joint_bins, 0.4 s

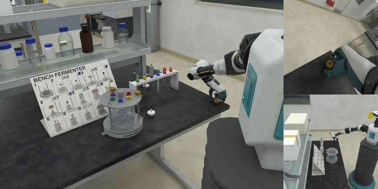R joints -11 64 44 61 -96 153, 38 -729 18, 0 0 -100, -97 26 0, 28, tips 15 17 124, 15 76 125, 7 44 74, -10 40 66, -21 39 60. Torso joints 448. Base. Camera 216 544 710, 18 -87 -46, -98 -19 -4

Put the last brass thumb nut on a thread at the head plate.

129 128 127 127 128 128 56 128 132 128 128 124 128 128 128 128 128 128 128 128 128 128 128 128 128 128
